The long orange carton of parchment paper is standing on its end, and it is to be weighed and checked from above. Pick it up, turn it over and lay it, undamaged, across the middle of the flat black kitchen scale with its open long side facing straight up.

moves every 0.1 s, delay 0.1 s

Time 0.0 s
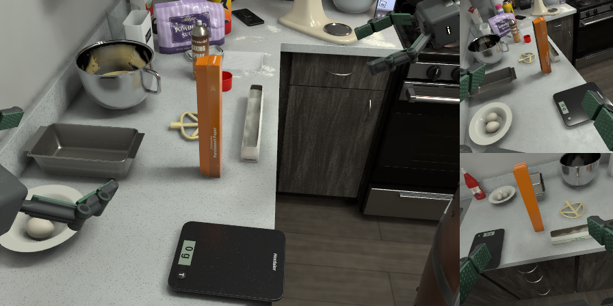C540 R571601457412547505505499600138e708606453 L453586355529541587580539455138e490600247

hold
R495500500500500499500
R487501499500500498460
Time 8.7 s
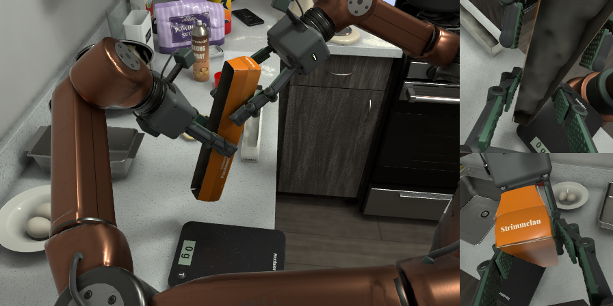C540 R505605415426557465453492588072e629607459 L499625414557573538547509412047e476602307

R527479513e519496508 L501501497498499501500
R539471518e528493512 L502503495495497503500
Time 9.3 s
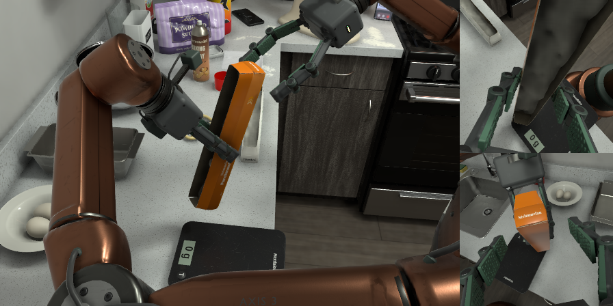C540 R523594424425557466453491588096e645603465 L499627411549581533554502416047e475598306

R564488535 L505517484482487511500
R564490535 L504517484482487511500
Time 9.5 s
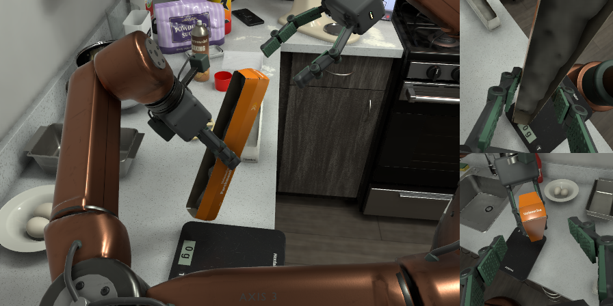C540 R533591430425557466453491588096e655603466 L500631408542586528560497420047e474595306

R564491535 L504517484482487511500
R562492534 L505517483482487511500
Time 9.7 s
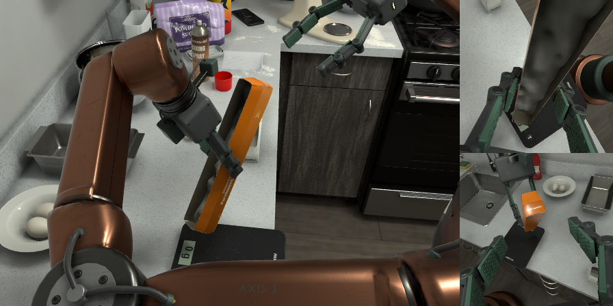C540 R544589436425557466453491588096e666603466 L501634406534591522566493425047e474593307

R555493530 L505516483481487511500
R545494525e538502494 L505517483481487512500
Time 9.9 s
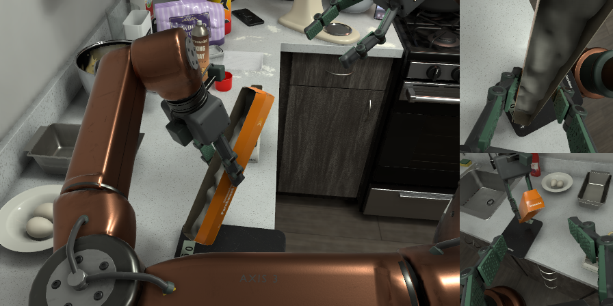C540 R554588441425557466453491588096e675603465 L502637403527595514572490431047e474591310

R530496517 L505516483481487512500
R517498510 L504516483482487511500
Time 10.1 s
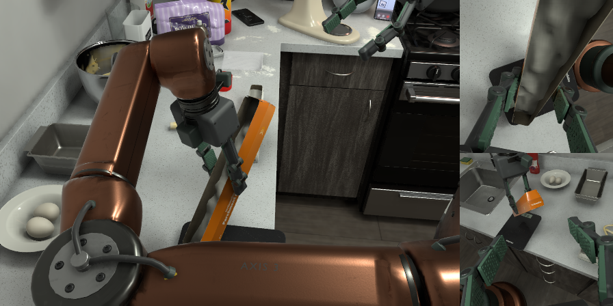C540 R562587445425557466453491588096e680604464 L503640400519598505578488438047e474589314

L504516483482487511500
L505516483482487511500e504487527
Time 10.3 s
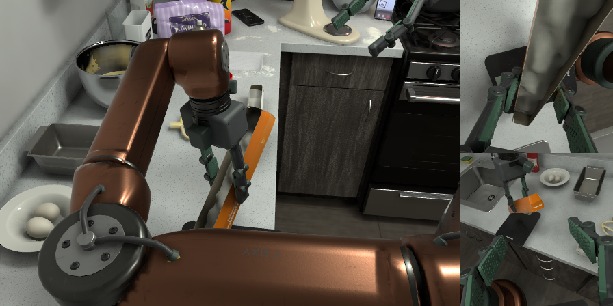C540 R564587447425557466453491588096e681604464 L503642397513599496583487446047e474589317

L506516484482487511500e504479528
L506516483482487511500e505473530
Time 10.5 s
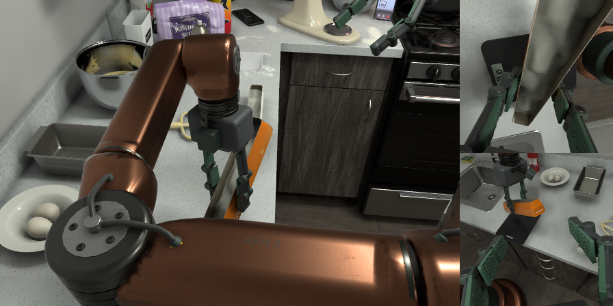C540 R564587447426557465453492588096e681604464 L504646395507599486588487454047e475586322

L505516483482487511500e506473529
L505516483482487511500e508475531
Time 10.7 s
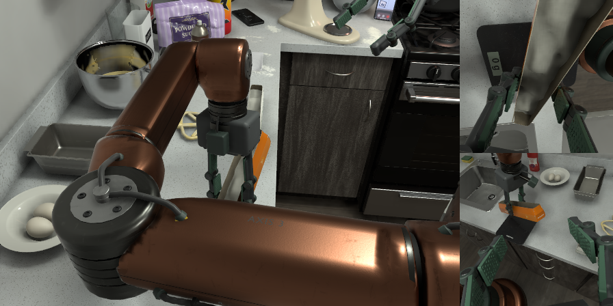C540 R565587447426557465453492588096e681603464 L505648392502597476592489462047e476581327

L504518484482488511500e510481532
L504522486483488511500e512490533
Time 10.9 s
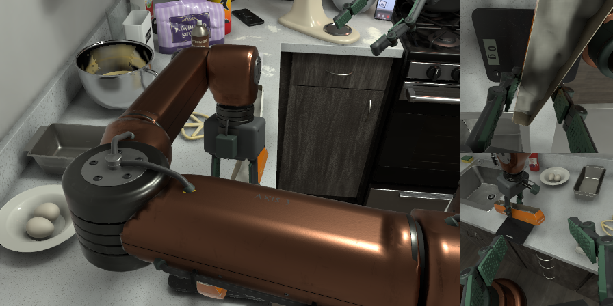C540 R564587447426557465453492588096e681603464 L506651389498594466595491470047e478578332

L503529490485490510500e513500531
L502535493487491508500e514504530
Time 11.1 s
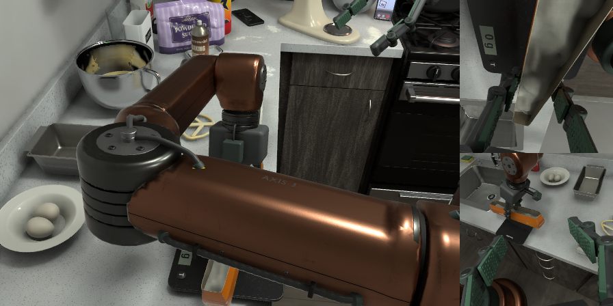C540 R564587447426557465453492588096e681603464 L507655387495590456597494477047e480577338

L501536496490493506500e513509526
L500532498493495505500
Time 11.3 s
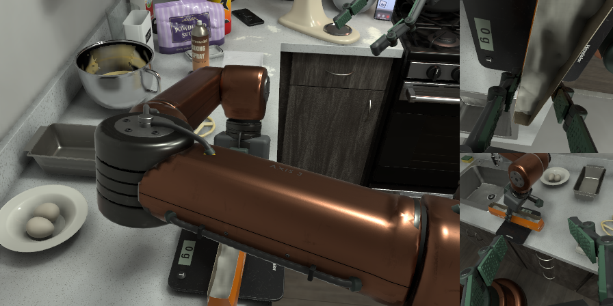C540 R564587447426557465453492588096e681603464 L507661386494586449598497483047e482579343

L500521500496497503500
L500511500498498502500
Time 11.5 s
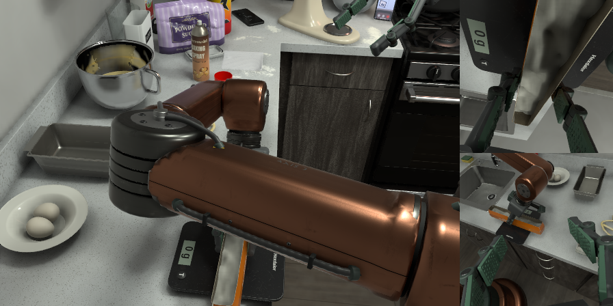C540 R564587447426557465453492588096e681604464 L507667386493584445599499486047e484581346

L500504500
hold
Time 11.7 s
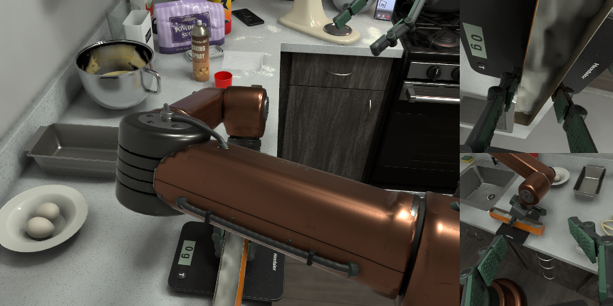C540 R564587447426557465453492588096e681604464 L507669386493583444599500487047e484582346

hold
hold
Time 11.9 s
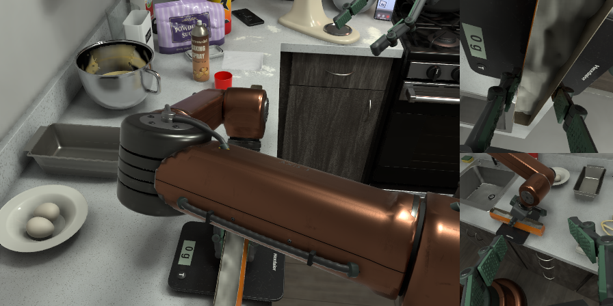C540 R564587447426557465453492588096e681604464 L507669386493583444599500487047e484582347

hold
L501500499
L501502499
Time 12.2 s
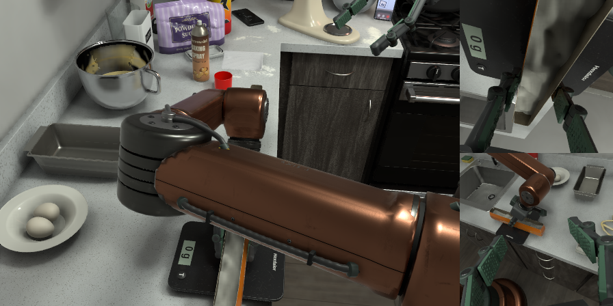C540 R564587447426557465453492588096e681604464 L507669386493583444599500487047e484582347

L500504499
L500505500
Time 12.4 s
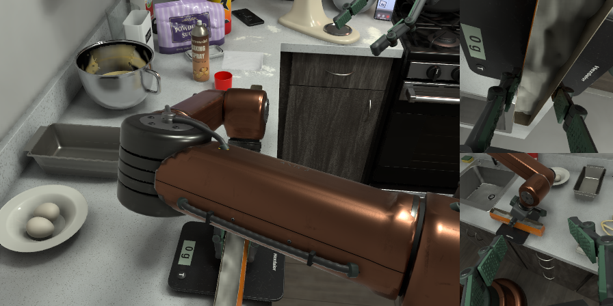C540 R564587447426557465453492588096e681604464 L507670386493583444599500487047e484582347

L500505500
L500505500
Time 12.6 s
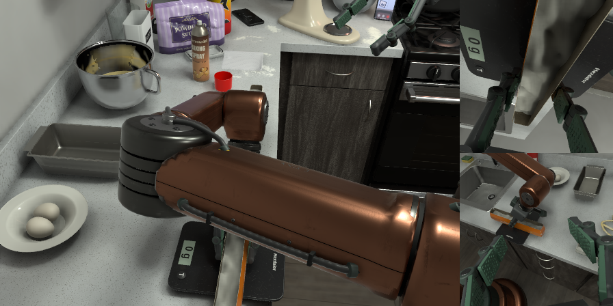C540 R564587447426557465453492588096e681604464 L507671386493583444599500487047e485583347

L500504500
L500504500
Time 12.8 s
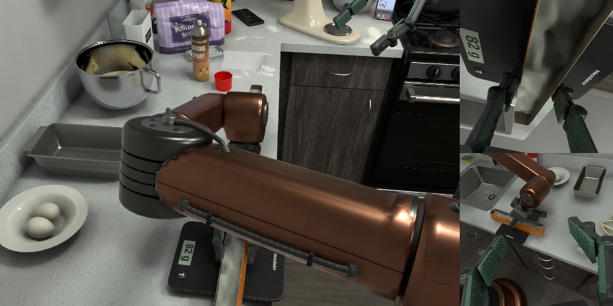C540 R565587447426557465453492588096e681604464 L507671386492583444599500487047e485583347

L500505499
L500500500
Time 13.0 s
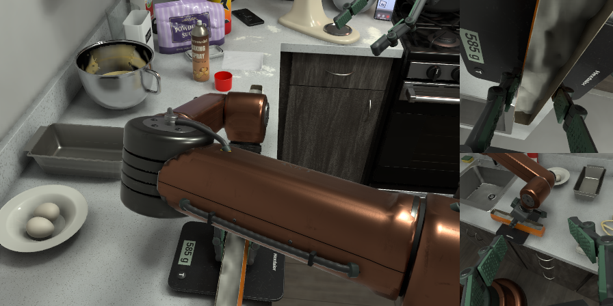C540 R565587447426557465453492588096e681604464 L507671386492583444599501487047e485583347

hold
hold
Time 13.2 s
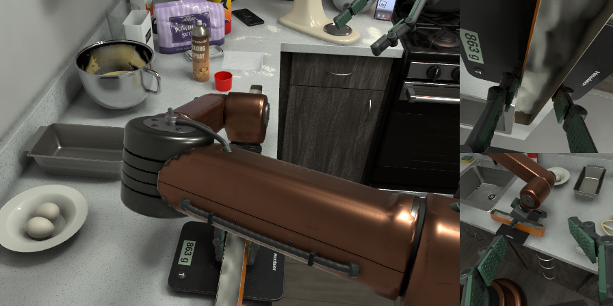C540 R565587447426557465453492588096e681604464 L507671386492583444599500487047e485583347

hold
hold
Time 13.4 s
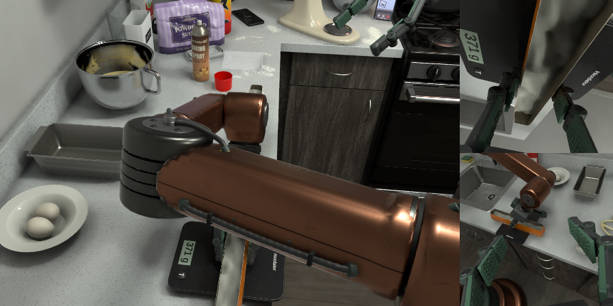C540 R564587447426557465453492588096e681604464 L507671386493583444599500487047e485583347

hold
L500498500501500500540
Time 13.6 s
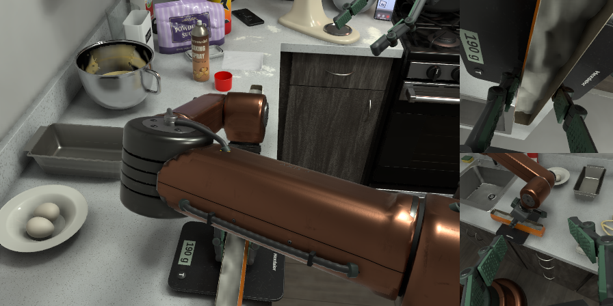C540 R565587447426557465453492588096e681604464 L507671386493583444599500487047e485583347

L500498500501500500540
L500497501500500500540
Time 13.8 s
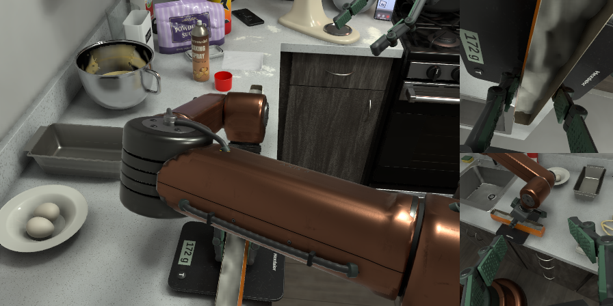C540 R564587447426557465453492588096e681604464 L507671386493583445599500487052e485583347

L500497501500500500540
L501491503500500500540
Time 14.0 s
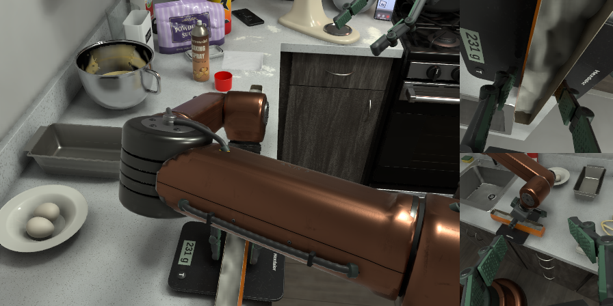C540 R564587447426557465453492588096e681604464 L507671386493583445599500487069e485583347

L501481505500500500540
L502465510500500500532e502475506
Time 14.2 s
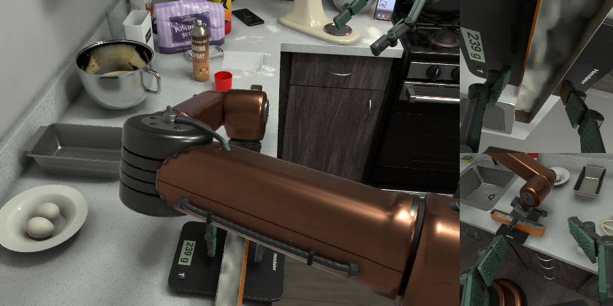C540 R564587447426557465453492588096e681604464 L507669387492583445599500487087e485582347

L502450514e504462509
L502439517e508447513
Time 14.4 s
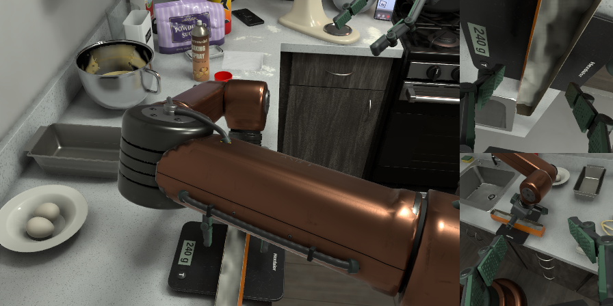C540 R564587447426557465453492588096e681604464 L507661389492583445599500487104e485576348

L502434518e511442512
L502437516e513444511
